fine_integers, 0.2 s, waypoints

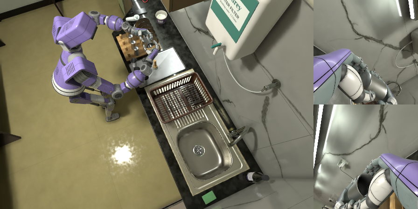R 586 -61 1090, 1 100 0, 100 -1 0, 68, tips 15 5 125, 24 88 125, 6 89 126, -10 41 64. L 586 -14 1090, -1 -100 0, -100 1 0, 40, tips 15 -17 124, 24 -72 126, 6 -73 126, -10 -43 55. Base. Camera 288 -969 2293, 12 33 -94, 92 -39 -2
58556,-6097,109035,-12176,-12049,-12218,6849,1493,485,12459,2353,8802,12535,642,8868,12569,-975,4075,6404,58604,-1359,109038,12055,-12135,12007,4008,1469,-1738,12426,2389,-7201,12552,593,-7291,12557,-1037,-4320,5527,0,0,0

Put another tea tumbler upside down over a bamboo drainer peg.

58506,-6183,109034,-12176,-12048,-12217,6887,1506,468,12460,2350,8826,12533,636,8909,12567,-979,4040,6613,58584,-1357,109060,12048,-12135,12015,2509,1542,-3251,12152,2302,-6489,12427,587,-6453,12338,-1035,-4323,5519,24,-1,0
